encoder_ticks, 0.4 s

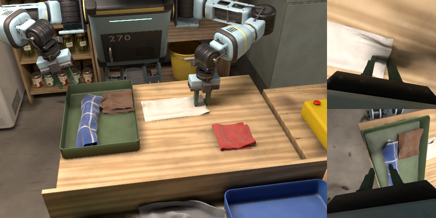R joints 143 66 -103 124 109 -81 56, 416 -256 133, 1 23 -97, 0 97 23, 40. L joints 122 55 -100 118 89 -80 65, 451 242 13, 0 -5 -100, -5 100 -5, 33. Torso joints 370. Base. Camera 1494 -39 832, -78 10 -62, 14 99 -1
3671,2799,881,3455,3292,1128,2688,40,3433,2677,913,3390,3055,1140,2791,33,370,0,0,2048

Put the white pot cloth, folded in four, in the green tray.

3671,2799,881,3455,3292,1128,2688,40,3431,2676,915,3384,3062,1143,2785,28,370,0,0,2048
